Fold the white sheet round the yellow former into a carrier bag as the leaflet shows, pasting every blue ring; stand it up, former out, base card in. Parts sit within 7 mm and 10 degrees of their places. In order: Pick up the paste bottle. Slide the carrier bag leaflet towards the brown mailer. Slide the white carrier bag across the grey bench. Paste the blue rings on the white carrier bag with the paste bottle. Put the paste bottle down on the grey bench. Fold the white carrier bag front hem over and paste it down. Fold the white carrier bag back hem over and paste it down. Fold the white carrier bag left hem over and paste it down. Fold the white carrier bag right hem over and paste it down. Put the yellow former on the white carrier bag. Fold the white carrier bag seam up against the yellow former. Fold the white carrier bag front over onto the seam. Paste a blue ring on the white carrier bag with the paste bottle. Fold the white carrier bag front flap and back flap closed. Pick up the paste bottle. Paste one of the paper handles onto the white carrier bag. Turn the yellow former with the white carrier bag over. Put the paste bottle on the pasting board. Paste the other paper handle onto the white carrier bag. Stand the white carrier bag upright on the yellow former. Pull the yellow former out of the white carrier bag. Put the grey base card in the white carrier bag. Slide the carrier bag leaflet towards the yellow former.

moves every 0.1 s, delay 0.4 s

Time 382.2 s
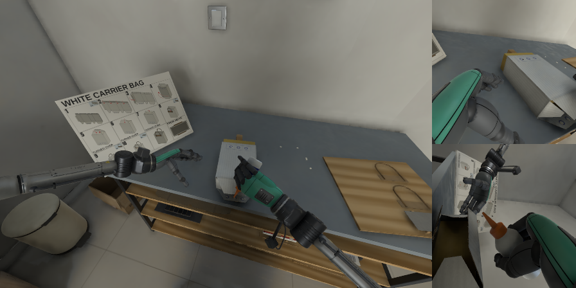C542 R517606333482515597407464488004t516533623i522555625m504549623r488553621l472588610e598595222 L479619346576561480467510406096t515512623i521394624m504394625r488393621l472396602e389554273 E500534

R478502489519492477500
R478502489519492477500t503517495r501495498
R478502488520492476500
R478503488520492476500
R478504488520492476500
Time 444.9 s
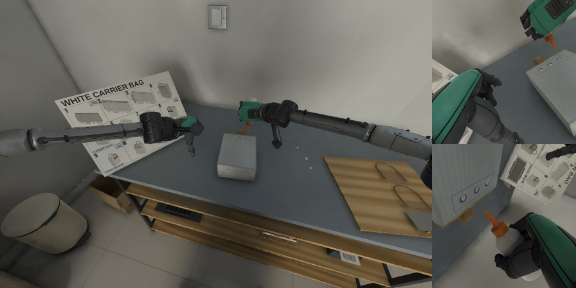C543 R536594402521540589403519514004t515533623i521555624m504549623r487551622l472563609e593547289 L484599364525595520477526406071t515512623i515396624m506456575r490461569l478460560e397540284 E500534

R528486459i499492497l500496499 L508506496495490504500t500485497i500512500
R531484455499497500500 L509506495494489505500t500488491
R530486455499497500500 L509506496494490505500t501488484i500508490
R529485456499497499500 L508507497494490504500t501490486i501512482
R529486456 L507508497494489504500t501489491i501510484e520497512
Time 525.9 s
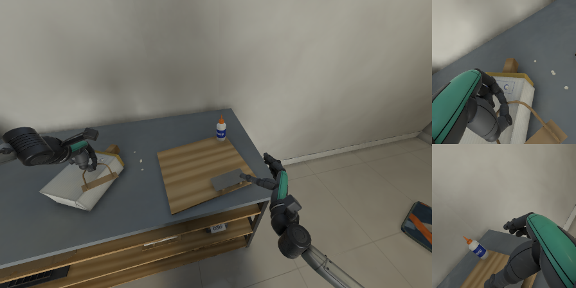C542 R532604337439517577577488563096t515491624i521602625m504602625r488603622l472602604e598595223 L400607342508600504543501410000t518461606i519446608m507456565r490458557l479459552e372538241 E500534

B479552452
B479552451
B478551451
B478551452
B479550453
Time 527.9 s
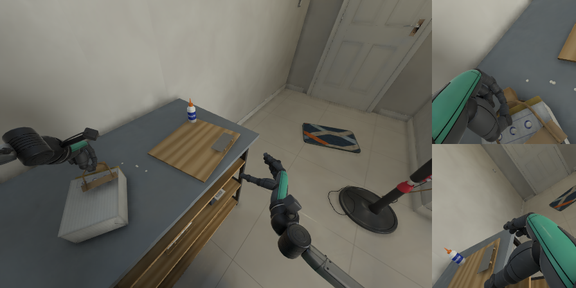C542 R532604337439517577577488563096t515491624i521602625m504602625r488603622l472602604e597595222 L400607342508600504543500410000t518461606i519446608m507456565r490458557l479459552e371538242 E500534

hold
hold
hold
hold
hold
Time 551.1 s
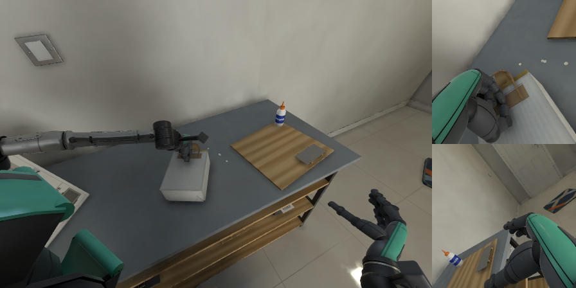C541 R581604307486517598598488516096t515491624i521602625m504602625r488603622l472602604e581596175 L465614364500600499487499401000t518463606i518443609m507456574r490460566l478461560e391540299 E530534

L501493513497526497500
L501497517497527497500t499504500
L501499518498527497500
L501499518498527497500t501501500
L502499518498527498500e518499523
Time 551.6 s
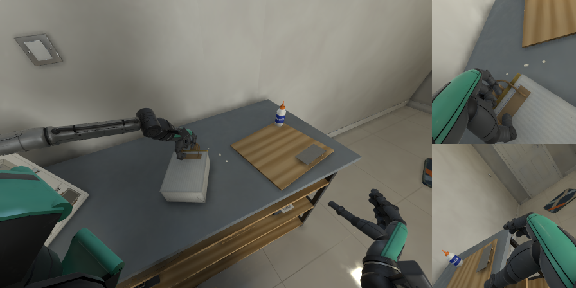C541 R581604307486517598598488516096t515491624i521602625m504602625r488603622l472602604e581596175 L466609368502600493443496418028t515482607i516422608m507456574r490460566l478461560e389538296 E530534

L502499518497527498500
L502498520498527497500
L502500518497527497500
L502500518498527498500
L502500518498527498500
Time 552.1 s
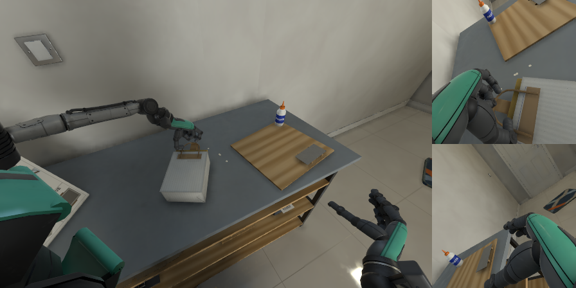C541 R581604307486517597598488516096t515491624i521602625m504602625r488603622l472602604e581596175 L466608376502599488413496451030t516484607i516422608m507456574r490460566l478461560e398539307 E530534

L502499517498524498500
L501499511499515499500
hold
L499500500500501500500
hold
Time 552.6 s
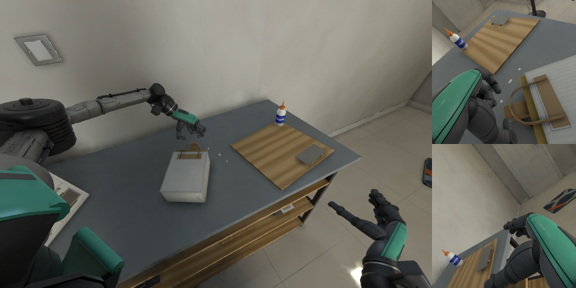C541 R581604307486517597598488516096t515491624i521602625m504602625r488603622l472602604e581596175 L467608386500599483400499498030t516484607i516422608m507456574r490460566l478461560e419543322 E530534

L500500500
L500502501
L500511501
L501521501
L501527501500500501500
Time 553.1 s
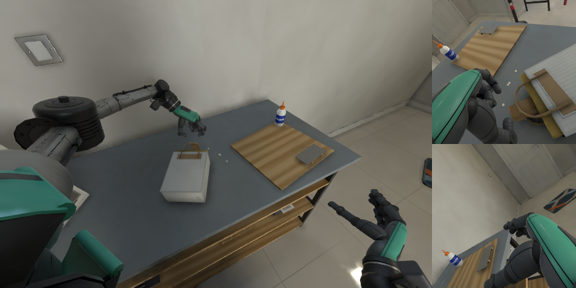C541 R581604307486517598598488516096t515491624i521602625m504602625r488603622l472602604e581596175 L468608387499598483400500507030t516484607i516422608m507456574r490460566l478461560e422544323 E530534

L502528501
L501527497e507509501
L500525492
L499517493
L499509495m499500501
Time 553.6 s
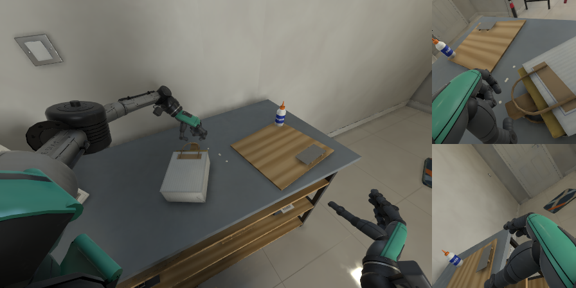C541 R581604307486517597598488516096t515491624i521602625m504602625r488603622l472602604e581596175 L468619388498598482400500507030t516484607i516422608m507456574r490460566l478461560e427549324 E530534

hold
Lm500500501
hold
Lt501496499i501505499
Lt501490499i501510500
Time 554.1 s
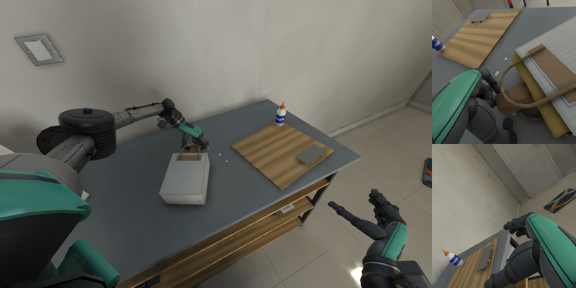C541 R581604307486517597598488516096t515491624i521602625m504602625r488603622l472602604e581596175 L468626385498598482400499507030t516484607i516422608m506456574r490460566l478461560e426551324 E530534

Lt501487499i501512500
L500500500t501491500i501511500
Lt500504501i501505500
Lt499506500i500502499m500500499
Lt500499498i501505497m500500497r500499498l501499498
Lt501492497i502509495r500500497
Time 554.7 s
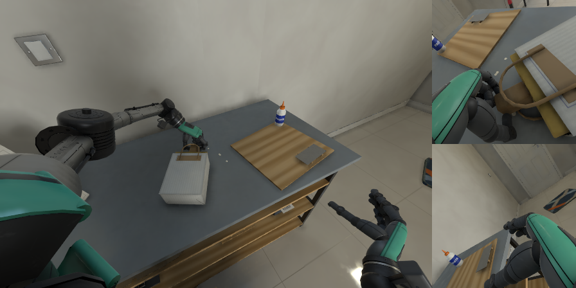C541 R581604307486517597598488516096t515491624i521602625m504602625r488603622l472602604e581596175 L468626386498598483400499507014t517474606i517433608m506456575r490460566l478461560e426551324 E530534

Lt501492497m500500497r500500497l501499497
Lt501489496i502512495m500500497r500500497
Li502513495m500500497r500500497l500500498
Lm500500497r500500497l500500498
Lm500500497r500500497l500500498
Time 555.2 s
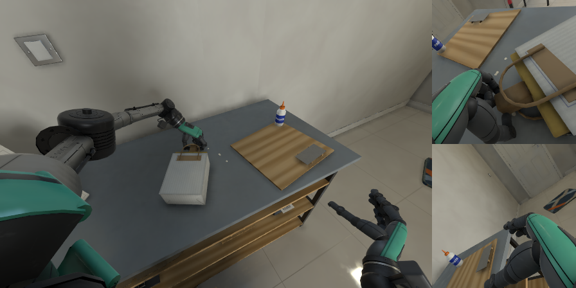C541 R581604307486517597598488516096t515491624i521602625m504602625r488603622l472602604e581596175 L468626386498598483400499507014t517475606i518436607m506456572r490460564l479460558e426551324 E530534

hold
Lm500500497r500499497l500499498
hold
hold
L500489497501500500500m500499498r500499499l500499498
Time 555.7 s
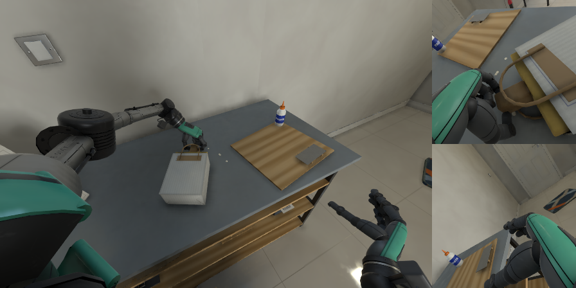C541 R581604307486517597598488516096t515491624i521602625m504602625r488603622l472602604e581596175 L468626386498598483400500507013t517474607i518436608m506456567r490460559l479460554e426551324 E530534

L500478494502500500500
L500470492502500500500
L500466490502500500500i502514493r499499499
L500464487502500500500
L499463483502500500500e472481485
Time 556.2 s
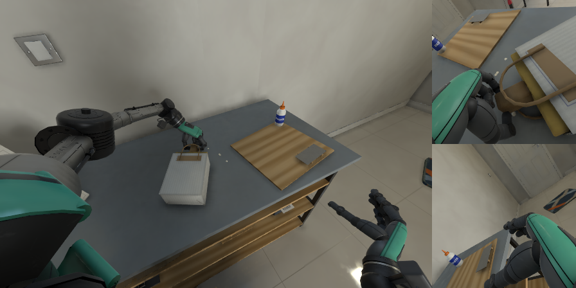C541 R581604307486517597598488516096t515491624i521602625m504602625r488603622l472602604e581596174 L468624385498599483400500507014t517474607i518436608m506455563r490458557l478458551e422548322 E530534

L498462479
L499462475501500499500
L499463471502500500500
L498465468502500500500
L498467464
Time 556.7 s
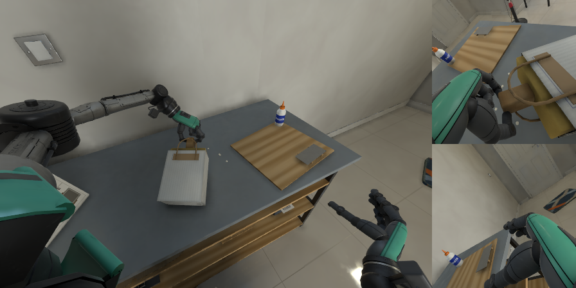C541 R581604307486517597598488517096t515491624i521602625m504602625r488603622l472602604e581596174 L468606378498599488400499507014t518474607i518436608m506455563r490458556l478458551e407539315 E530534

L498470461501500500500
L497474459501500500500
L497478458501500500500
L497483457501500500500
L498487457501501500500
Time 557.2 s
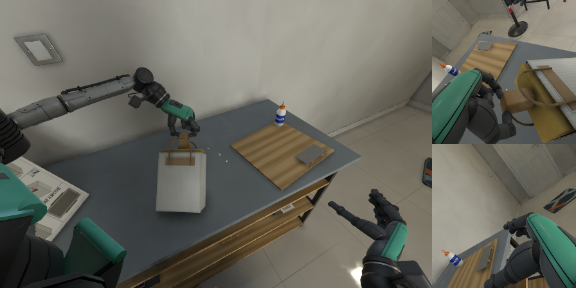C541 R581604307486517597598488517096t515491624i521602625m504602625r488603622l472602604e581596175 L466586359499600493400499507014t518474607i518436608m506455563r490458556l478458551e393537302 E530534

L498491457500501500500e484505470
L498496458500500500500e486508469
L498500461501500500500
L498503465501501500500
L498505469501501500500
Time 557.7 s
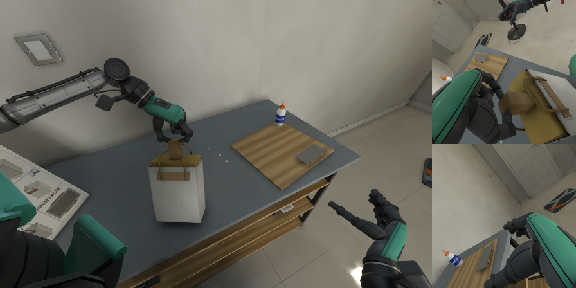C541 R581604307486517598598488517096t515491624i521602625m504602625r488603622l472602604e581596175 L465577340499600497400499507014t518474607i518436608m506455563r490458556l478458551e383538285 E530534

L499507474
L500506485500500500500t499491496r500499500
hold
L500505501
hold
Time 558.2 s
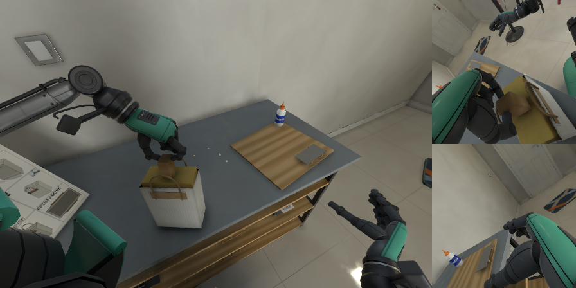C541 R581604307486517598598488516096t515491624i521602625m504602625r488603622l472602604e581596175 L463575321499600500400499507014t518474607i518435608m506455563r490458556l478458551e378541270 E530534

R499499502500499500500 L500504501
R492494510500492501500 L500498502
R485490519501485502500 L502492503
R482487523501481502500 L511492510
R482487522500481501500 L521495515
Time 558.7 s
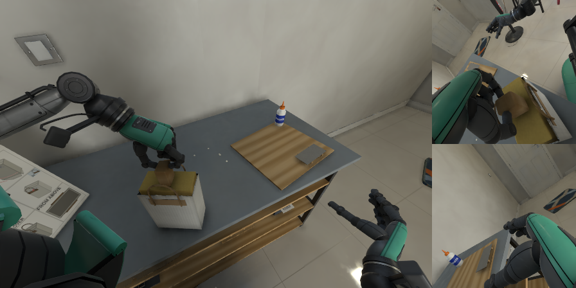C541 R580604308484517597598488518096t515491624i521602625m504602625r488603622l472602604e581596175 L463575318499600501400499507014t518474607i518436608m506455563r490457556l478458551e378541269 E530534

R482486520500480501500 L527498517
R482486520500480501500 L528498517500499500500
R482487519499480500500 L527498516
R482487518499480499500 L527499515
R483489516499480498500 L528499514
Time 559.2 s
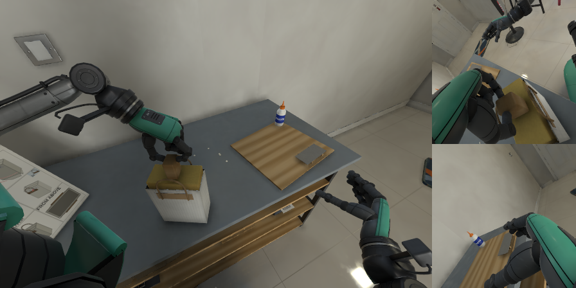C541 R570597318455515588588490546096t515491624i521602625m504602625r488603622l472602604e590592183 L471573323499600500400499508014t517474607i518436609m506455563r490457556l478458551e380538279 E530534

R484490515498481498500e529469530 L529499513500499499500
R486491515497481498500e528465532 L529499512
R488492515497481497500e522466532 L529499512501499500500
R490493514497481496500 L529499511501499500500
R492494513496481495500 L529499511
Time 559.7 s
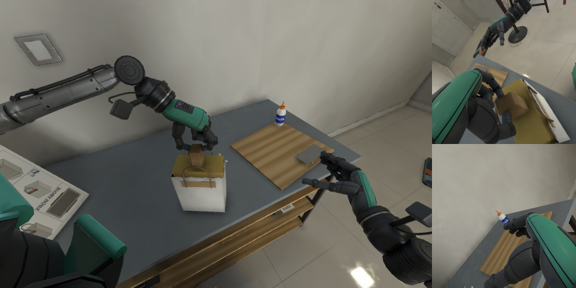C541 R560591327428517567566490574096t515491624i521602625m504602625r488603622l472602604e604581197 L486573331499600499400500506014t517474607i518436609m506455563r490457556l478458551e389536296 E530534

R494496513496481494500e506480529 L529499511
R497496514496482494500e500490528 L530498511501499500500e523493521
R500498515494483493500e497491530 L530499511
R504497515494483492500e496487532 L530498510t499491496i503515492
R509494516494484491500e495483534 L529499510500499499500
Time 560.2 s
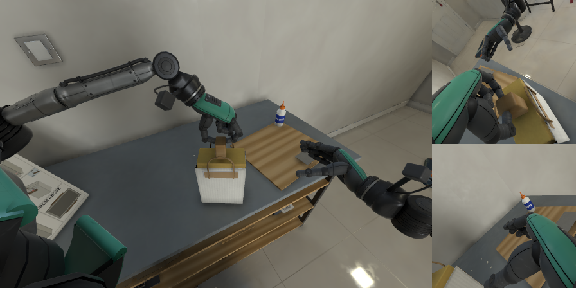C541 R554588333411525538537492593096t515491624i521602625m504602625r488603622l472602604e611568213 L501574337499600499400499505014t517474607i518436609m506455563r490457556l478458551e400534310 E530534

R513493515495485491500e493483533 L527499509
R509494509497491494500 L517499506
R503497503 L506499502
L500505499
L499510498
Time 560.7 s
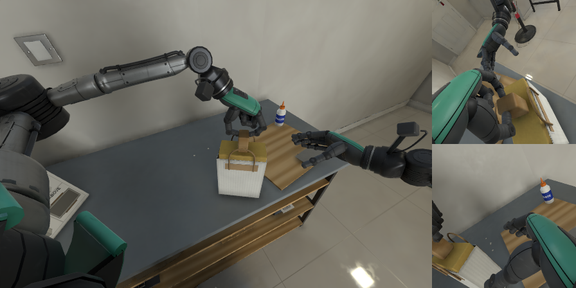C541 R557586340409540506507499600096t515491624i521602625m504602625r488603622l472602604e608561230 L517574342499600499400499504014t517474608i521436609m506455563r490457556l478458551e414531319 E530534

R500500499 L499508499
hold
hold
hold
L499506499t502491496i499514492
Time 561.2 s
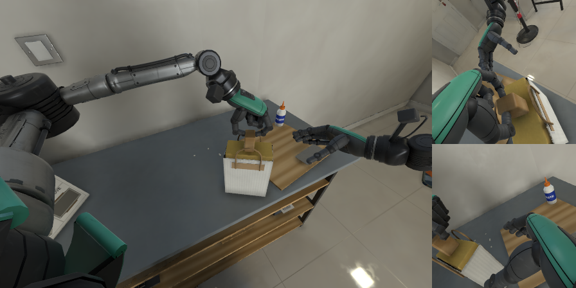C541 R558586341409542504504500600096t515491624i521602625m504602625r488603622l472602604e608560232 L519575344500600500400500503014t516474607i522436609m506455563r490457556l478458551e415532320 E530534

hold
hold
R501500501
hold
hold
R500500501
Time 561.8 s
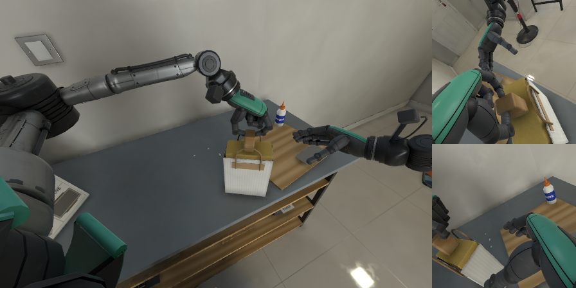C541 R558586341409542504504500600096t515491624i521602625m504602625r488603622l472602604e608560232 L519575343500600500400500504014t516474607i519436608m506455563r490457556l478458551e415532320 E530534

hold
R495503500t500503501r500498499l500498501
R485510499500502500500t500507502i500499500m500498500
R477516497500503500500t500502500i501500500r500499500l500501500
R475517497500504500500t500501500i500501500m500499500l500500501
R475517497500504500500t500505500i500498500m500498500
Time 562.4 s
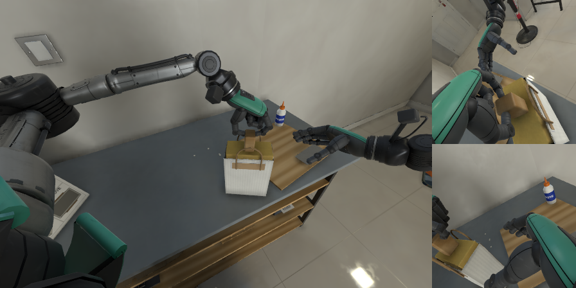C541 R557587341409542504504500600094t515493624i521602625m504602625r488601622l472601604e608560232 L519575343500600500400500504014t516474607i519436608m506455563r490457556l478458551e415532320 E530534

R475516497499504500500t500498500i500499500m499500500
R475516498499504500500i500502499m500501500l500499501
R475516499500503500500m500501500
R474516500500502500500i500505498l501500500
R473514501i500505498l500501500e494501511 Lt504491496i501514493
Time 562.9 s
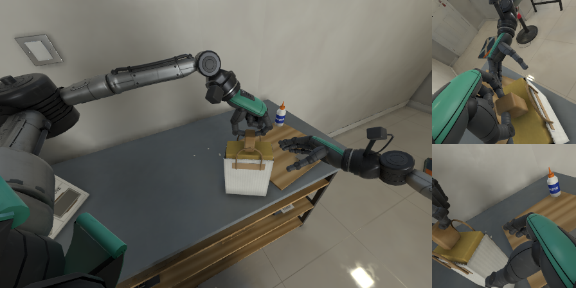C541 R544596340410542510511500599088t515495625i521597627m504600625r488601622l472600604e607564231 L519575343500600500400500504014t516474607i519436608m506455563r490457556l478458551e415532320 E530534

R480510502
R491505502i500503499
hold
Ri500503499
Rt500504500i500505499m500494500r500495500l500498501
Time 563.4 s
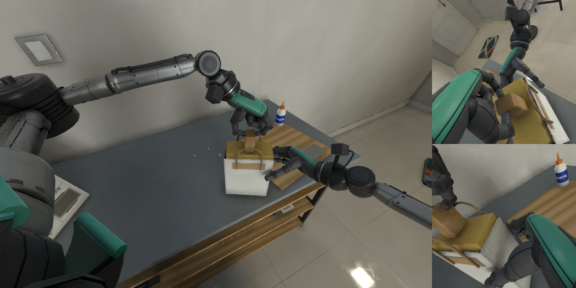C541 R532602340410542513514500599092t515493625i521600626m504601625r488601622l472600605e604565234 L519575343500600500400500504014t516474607i518435608m506455563r490457556l478458551e415532320 E530534

Rt500510500m500489500r500490500l500494503
Rt500510499m500488500r500489500l500493503
Rt500509499m500488500r500489500l501492503
Rt500509500m500499500r500495500l501491502
R500500500t500501501i500495502r500501500l500499500
Rt500505501i500493502m500499500r500501500
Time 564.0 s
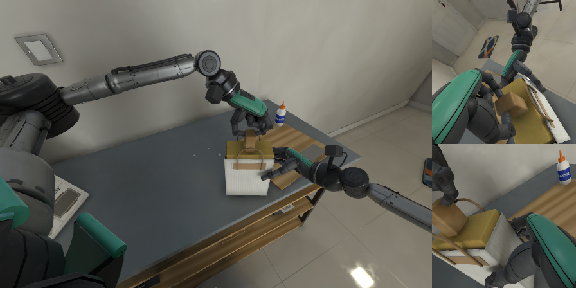C541 R531603340410542512514500599080t515502625i521604625m504590625r488592622l472595607e604565235 L519575343500600500400500504014t517474607i518435608m506455563r490457556l478458551e415532320 E530534

Rt500508500i500492502m500496500r500499500
hold
Rt500508499m500495499r500498500l500500501
Rt500509500i500497500m500494499l500499501
Rr500497500
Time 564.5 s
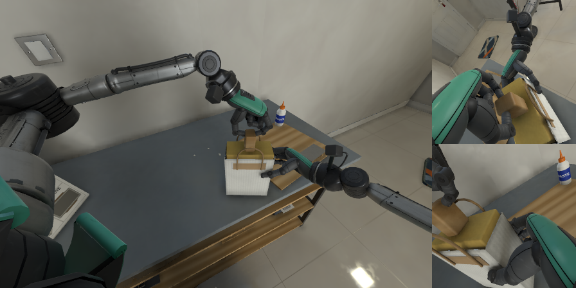C541 R531603340410542512514500599072t515507625i521598627m504589626r488590622l472591608e604565235 L519575343500600500400500504014t517474607i518435608m506455563r490457556l478458551e415532320 E530534

Rt501510500m500493500l501498501
R500500500500501500500 L499500500
L499491500500500501500
L500481500500501500500
L500473500
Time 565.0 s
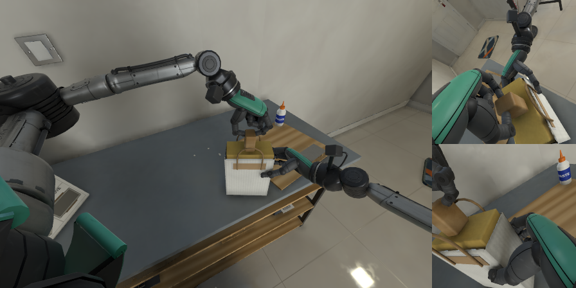C541 R531603340410542512514500599070t515507625i521595627m504589625r488590622l472590609e604565235 L519575343500600500400500504014t517474607i518435608m506455563r490457556l478458551e415532320 E530534

L500468499500501500500
L500463499
L501461500500501500500
Rt499510499 L501460499e508485502
L500460499e507484501
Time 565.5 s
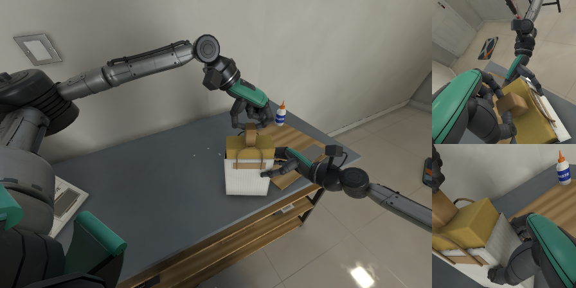C541 R531603340410542513514500599069t516507625i521595626m504589626r488589622l473589609e604565234 L518566343500600500400500506014t518474607i517436609m506455563r490457556l478458551e416530320 E530534

L500459499500500500500e509485501
L500459499500501500500t500491496i503514492e509486501
L500459499e511484501
L500458500
Rt498510500 L500457499
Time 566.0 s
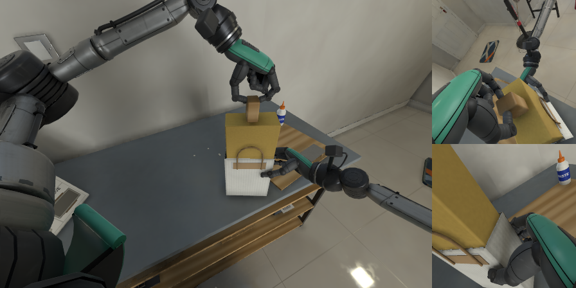C541 R531603340410542513514500599070t516507624i521595626m504589626r488589622l473589609e604565235 L519543343500600500400500508014t519474608i517436609m506455563r490457556l478458551e419523321 E530534

L500456499
L501456499
L501465500
L500482500
hold
